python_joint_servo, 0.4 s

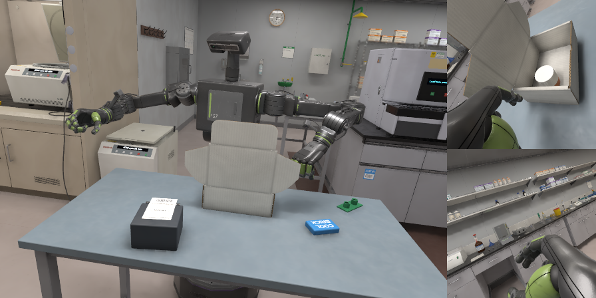R joints 36 72 -37 111 3 -27 134, 590 -323 1081, 73 60 -34, 69 -63 36, 39, tips 15 20 124, 24 74 125, 6 74 125, -10 40 66, -21 39 60. L joints 89 95 -88 114 106 -55 -26, 389 377 963, 1 -1 -100, -76 65 -1, 96, tips 15 12 123, 24 -104 125, 6 -107 126, -10 -40 66, -21 -39 60. Torso joints 398. Base. Camera 1303 384 1342, -91 -28 -31, -32 95 7
right.servo_j([0.621, 1.254, -0.650, 1.942, 0.047, -0.473, 2.331])
right.gripper.move(0.039)
right.move_thumb(0.015, 0.020, 0.124)
right.move_index(0.024, 0.074, 0.125)
right.move_middle(0.006, 0.074, 0.125)
right.move_ring(-0.010, 0.040, 0.066)
right.move_little(-0.021, 0.039, 0.060)
left.servo_j([1.548, 1.651, -1.544, 1.992, 1.842, -0.963, -0.447])
left.gripper.move(0.096)
left.move_thumb(0.015, 0.012, 0.123)
left.move_index(0.024, -0.104, 0.125)
left.move_middle(0.006, -0.107, 0.126)
left.move_ring(-0.010, -0.040, 0.066)
left.move_little(-0.021, -0.039, 0.060)
torso.move(0.398)
base.move(0.000, 0.000, 0.000)

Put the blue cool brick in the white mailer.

right.gripper.move(0.040)
right.move_thumb(0.015, 0.019, 0.124)
right.move_index(0.023, 0.075, 0.125)
left.servo_j([1.481, 1.486, -1.586, 1.543, 2.108, -1.057, -1.016])
left.move_thumb(0.015, 0.012, 0.124)
left.move_index(0.024, -0.106, 0.125)
